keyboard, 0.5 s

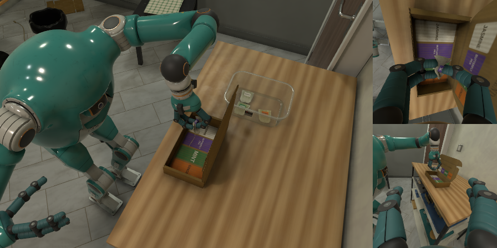R -316 643 234, 77 7 64, 63 -28 -73, 126, tips 0 -75 146, 12 74 147, -12 74 147. L 28 729 507, 24 97 -10, 90 -26 -36, 3, tips 0 18 132, 12 -3 131, -12 -1 131. Base. Camera 818, 0 82 58, 100 -1 0

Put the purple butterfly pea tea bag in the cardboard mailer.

L> d17 f55 s6 i5 e1 j12 x3
